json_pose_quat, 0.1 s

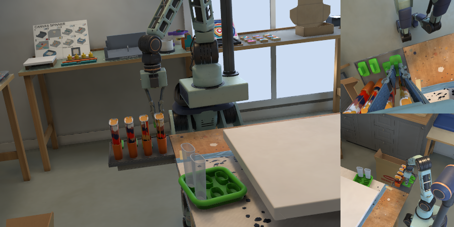R 269 -265 103, 0 0 -100, 7 100 0, 11. Base. Camera 1758 -414 632, -94 13 -33, 17 98 -10
{"arm": {"position": [0.269, -0.265, 0.103], "rotation": [0.001, 0.034, 0.999, -0.002], "gripper": 0.011}, "base": [0.000, 0.000, 0.000]}

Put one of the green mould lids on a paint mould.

{"arm": {"position": [0.271, -0.265, 0.154], "rotation": [0.001, 0.030, 1.000, -0.002], "gripper": 0.008}}
